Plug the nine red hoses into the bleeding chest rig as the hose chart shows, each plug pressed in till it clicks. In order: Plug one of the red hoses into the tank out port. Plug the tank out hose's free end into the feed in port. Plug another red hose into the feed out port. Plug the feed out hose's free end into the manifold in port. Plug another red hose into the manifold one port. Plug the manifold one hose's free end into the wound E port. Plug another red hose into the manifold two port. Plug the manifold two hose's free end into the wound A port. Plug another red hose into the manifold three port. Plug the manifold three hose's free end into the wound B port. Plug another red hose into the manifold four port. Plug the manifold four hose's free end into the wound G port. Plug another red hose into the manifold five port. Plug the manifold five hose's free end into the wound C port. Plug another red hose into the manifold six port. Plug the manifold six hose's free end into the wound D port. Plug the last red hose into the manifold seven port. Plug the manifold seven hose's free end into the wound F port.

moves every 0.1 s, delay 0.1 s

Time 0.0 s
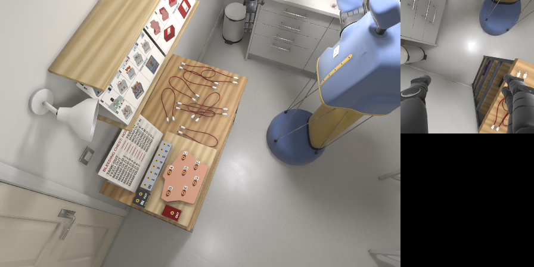C568 R575841600500600500493500400152t500408677i515590678m485590678e661701645

R501498499
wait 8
Rt500501500i500499500m500499500
Rt500509500i500491500m500491500
R501497498t500512500i500488500m500488500
Rt500511499i500489499m500489499
Rt500508499i500490499m500490499
Rt500506500i500489500m500489500
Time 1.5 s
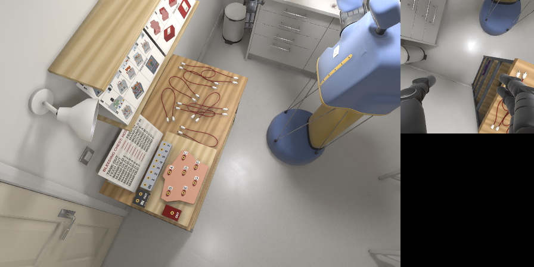C568 R575841600500600500493500400135t500420677i515578678m485578678e661701645

Rt500506500i500488500m500488500
Rt500506500i500488500m500488500
Rt500507500i500488500m500488500
R502498498t500508500i500488500m500488500
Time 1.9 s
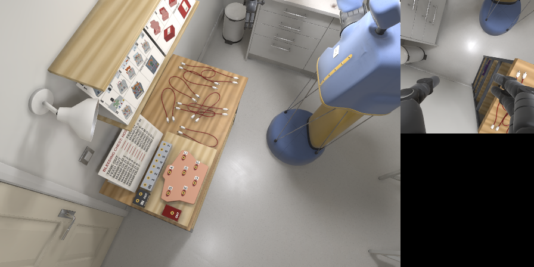C568 R575841600500600500493500400113t500428677i515564678m485564678e661701645

R502497498t500509500i500488500m500488500
Rt500509500i500488497m500488497
Rt500509500i500488491m500488491
Rt500510500i500487484m500487484
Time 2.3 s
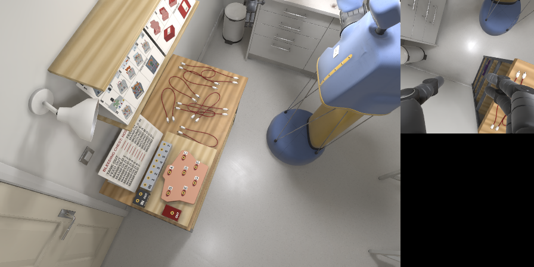C568 R576840600500600500493500400087t500439677i515548677m485548677e662701645

Rt500510500i500488486m500488486
Rt500511494i500489491m500489491
R501497498t500512488i500490497m500490497
R501493498t500512484i500494499m500494499e499497501
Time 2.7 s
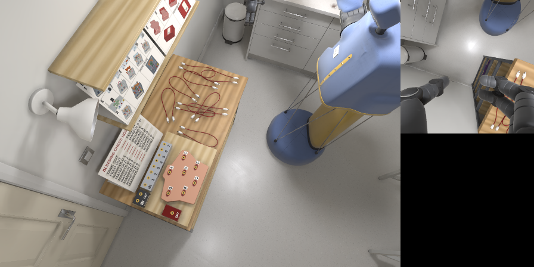C568 R575840600500600500493500400061t500450677i515533662m485533662e662701645

R501487499t500512488i500495500m500495500e499491501
R501481499t500509493i500497500m500497500e499485502
R501477499t500507498e499482502
R501474498t500505500e500480501
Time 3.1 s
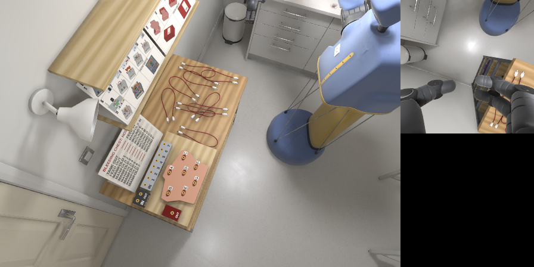C568 R575837600500600500493500400036t500466660i515525660m485525660e662696645

R501475498t500505500e501480501
R501475499e500481501
R501477499t500506498i500497499m500497499e499482501
R501479499t500499500i500500501m500500501e499483502
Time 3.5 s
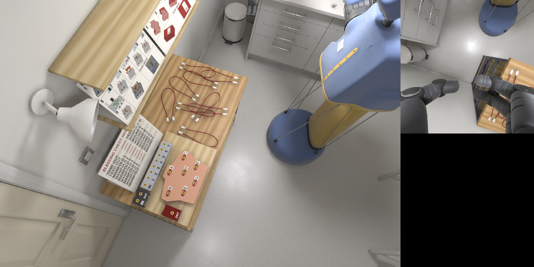C568 R575826599500600500493500400028t500473659i515524660m485524660e662687644

R502480499t500502499i500497499m500497499e499483502
R502480499t500499501i500501500m500501500e498483502
R501477498i500501500m500501500e499481501
R501477498e499482501
